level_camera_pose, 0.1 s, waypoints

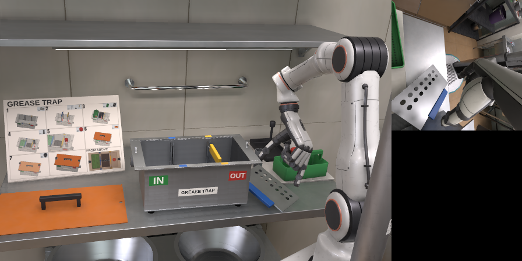R 315 621 1206, -45 89 -9, 77 34 -55, 88, tips 21 -7 177, 21 141 179, 9 62 106, -14 57 94, -30 56 84. Base. Camera 761, 2 38 92, 100 -5 0
R579655551455589491577534445088t500500500i500500500m500500500r500500500l500500500 B500500500

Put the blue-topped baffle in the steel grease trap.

R577661551451587490572535440087l501500500
